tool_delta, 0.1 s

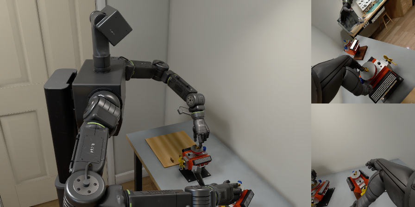R 217 665 717, -2 58 81, 100 -1 2, 81, tips 12 -21 97, 17 101 98, 3 101 98, -11 101 96, -23 96 79. L 215 780 1128, 0 100 0, -25 0 97, 28, tips 13 -12 104, 11 -70 105, 5 -37 62, -8 -34 55, -18 -33 50. Base. Camera 940, 1 45 89, 100 -2 0

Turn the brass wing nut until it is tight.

R500500500t499501501i500499500m500500501r500500500l500501499 L496495500500500524501t500500500i502499501m500500500l500500500 B500500500
